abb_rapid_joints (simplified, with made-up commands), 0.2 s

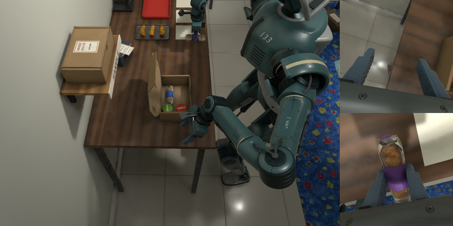R joints 74 94 -104 126 -108 65 -134, 278 -392 66, 1 1 -100, -17 -99 -1, 30. L joints 103 64 -123 137 -132 66 -95, 398 234 146, 47 0 -88, 0 -100 0, 68. Torso joints 412. Base. Camera 472 731 1078, -2 -54 -84, -100 6 -2
T_ROB_R: MoveAbsJ [74.0,93.7,-103.9,126.5,-108.0,65.1,-133.6], v10, fine, tool0;
T_ROB_R: g_MoveTo 30.1;
T_ROB_L: MoveAbsJ [102.8,63.5,-123.2,136.6,-131.8,65.6,-95.3], v10, fine, tool0;
T_ROB_L: g_MoveTo 68.1;
Set_torso [412.4];
Set_base [0.0,0.0,0.0];

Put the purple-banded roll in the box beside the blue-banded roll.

T_ROB_R: MoveAbsJ [76.0,88.6,-100.1,131.2,-106.5,72.1,-112.4], v300, fine, tool0;
T_ROB_R: g_MoveTo 29.3;
T_ROB_L: MoveAbsJ [102.8,63.5,-123.2,136.5,-131.8,65.6,-95.3], v10, fine, tool0;
Set_base [0.1,-0.3,0.0];
